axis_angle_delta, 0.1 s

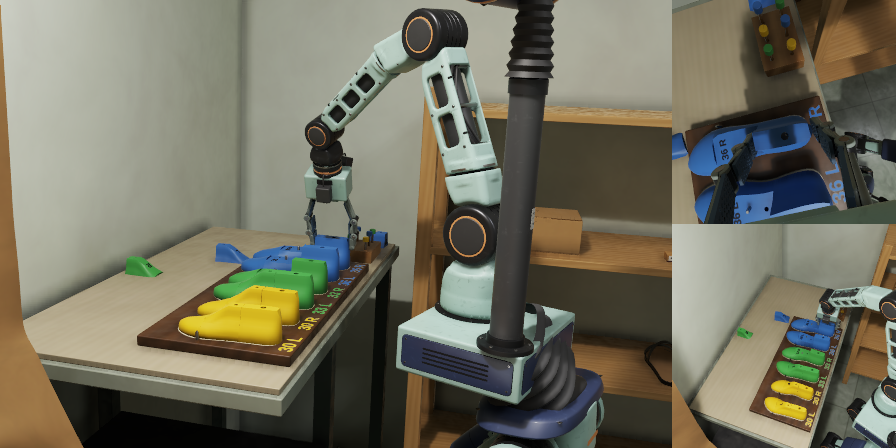R 473 -176 98, 12 -33 -94, -94 -34 0, 80. Base. Camera -472 1195 507, 55 -81 -22, -82 -57 3

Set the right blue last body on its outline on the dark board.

rotation: 0.66 -0.74 -0.10 0.5; gripper: 9.7
base: 0.0 0.0 0.0
